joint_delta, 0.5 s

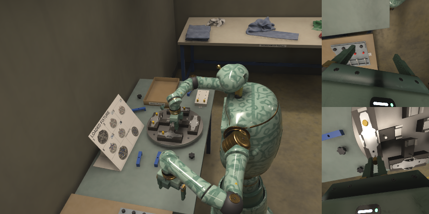R joints 86 25 -77 109 -142 127 37, 431 -75 964, -2 -1 -100, 0 -100 1, 13. L joints 132 94 -107 121 -133 133 -131, 341 451 1045, 0 0 -100, -94 34 0, 110. Torso joints 302. Base. Camera 106 1190 2126, 25 -76 -61, -97 -24 -9

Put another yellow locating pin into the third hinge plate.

R478490493489485476510487 L500500500500501499500500
